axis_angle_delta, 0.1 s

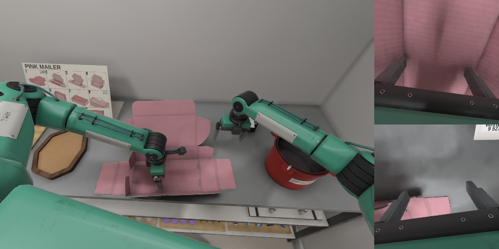R 636 -21 883, -4 12 -99, 29 -95 -12, 108. L 427 218 828, 4 2 -100, -95 -29 -5, 110. Base. Head 16 49. Camera 130 22 1521, 63 18 -76, 27 -96 0

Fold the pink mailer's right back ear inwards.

right position: -1.3 0.3 -4.1; rotation: 0.23 -0.97 0.00 0.9
left position: 0.0 0.1 -1.7
base: 0.0 0.0 0.0
